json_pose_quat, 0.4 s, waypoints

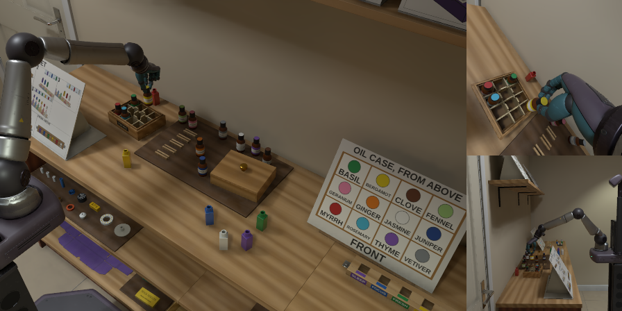R 697 105 185, 0 0 -100, 91 41 0, 14, tips 15 32 124, 23 60 125, 6 61 125, -10 42 56, -22 42 51. Base. Camera -330 -1042 1207, 60 43 -67, 59 -80 2
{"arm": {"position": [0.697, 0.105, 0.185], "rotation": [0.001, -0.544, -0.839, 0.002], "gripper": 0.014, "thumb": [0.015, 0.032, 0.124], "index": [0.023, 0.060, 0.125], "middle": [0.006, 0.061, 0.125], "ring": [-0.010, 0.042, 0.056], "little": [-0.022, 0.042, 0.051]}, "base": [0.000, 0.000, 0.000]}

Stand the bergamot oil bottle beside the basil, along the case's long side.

{"arm": {"position": [0.720, 0.180, 0.178], "rotation": [0.000, -0.544, -0.839, 0.001], "gripper": 0.001, "thumb": [0.015, 0.048, 0.119], "index": [0.022, 0.052, 0.122], "middle": [0.006, 0.053, 0.121], "little": [-0.021, 0.042, 0.051]}}
